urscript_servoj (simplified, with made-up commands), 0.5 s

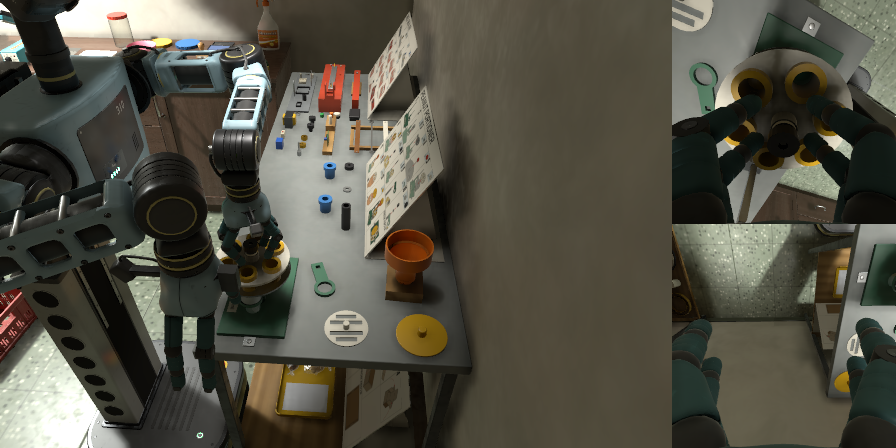R joints -15 107 30 106 -70 99 114, 404 -401 1147, 0 0 -100, 0 100 0, 112, tips 19 -66 131, 19 66 131, -19 66 131, -19 -66 131. L joints 98 -5 -93 81 -81 87 -70, 389 -119 1033, 0 0 -100, -91 -41 0, 35, tips 19 26 131, 19 -25 131, -19 -26 131, -19 26 131. Torso joints 739. Base. Camera 588 -749 1631, -5 77 -64, 100 6 0
right: servoj([-0.2579, 1.8590, 0.5299, 1.8470, -1.2298, 1.7341, 1.9903])
right: rq_move(0)
right: set_thumb([0.019, -0.066, 0.131])
right: set_index([0.019, 0.066, 0.131])
right: set_middle([-0.019, 0.066, 0.131])
right: set_ring([-0.019, -0.066, 0.131])
left: servoj([1.7157, -0.0865, -1.6311, 1.4223, -1.4157, 1.5172, -1.2144])
left: rq_move(175)
left: set_thumb([0.019, 0.026, 0.131])
left: set_index([0.019, -0.025, 0.131])
left: set_middle([-0.019, -0.026, 0.131])
left: set_ring([-0.019, 0.026, 0.131])
set_torso([0.739])
set_base([0.000, 0.000, 0.0000])

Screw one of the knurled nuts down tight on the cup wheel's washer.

right: servoj([-0.2571, 1.8580, 0.5298, 1.8472, -1.2302, 1.7348, 1.9902])
left: servoj([1.7624, -0.0295, -1.6822, 1.4587, -1.3707, 1.4788, 0.0374])
left: set_index([0.019, -0.026, 0.131])
left: set_middle([-0.019, -0.025, 0.131])
set_base([0.000, 0.000, 0.0002])
